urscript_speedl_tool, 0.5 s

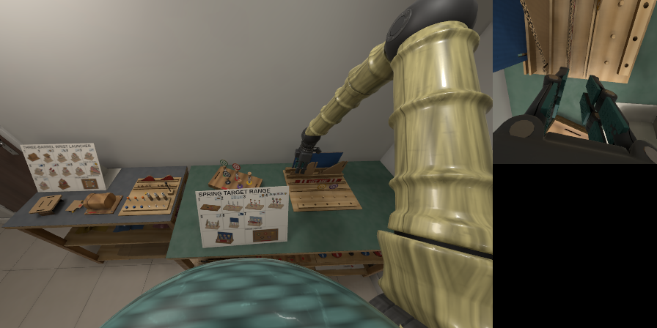R 306 689 643, 0 100 0, -14 0 -99, 30. Base. Camera 1666, 0 71 70, 100 0 0

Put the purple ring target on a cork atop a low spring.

speedl(in_tool([0.231, -0.004, 0.046, 0.00, 0.00, -0.16]), a=5)
rq_move(187)
set_base([0.000, 0.000, 0.000])
